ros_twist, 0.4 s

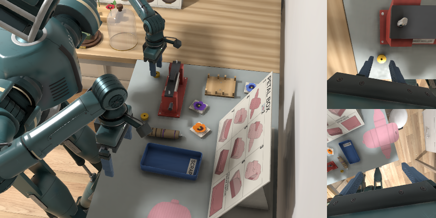R 407 -273 367, 0 0 -100, 0 -100 0, 110. L 269 382 40, 0 0 -100, -9 -100 0, 45. Base. Camera 765 -936 1305, -23 65 -73, 95 31 -3

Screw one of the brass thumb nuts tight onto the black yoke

right_twist: {linear: {x: 0.000, y: 0.000, z: 0.000}, angular: {x: 0.00, y: 0.00, z: 0.00}}
right_gripper: {position: 0.110}
left_twist: {linear: {x: -0.002, y: 0.000, z: -0.028}, angular: {x: 0.00, y: 0.00, z: 0.00}}
left_gripper: {position: 0.045}
cmd_vel: {linear: {x: 0.000, y: 0.000}, angular: {z: 0.000}}
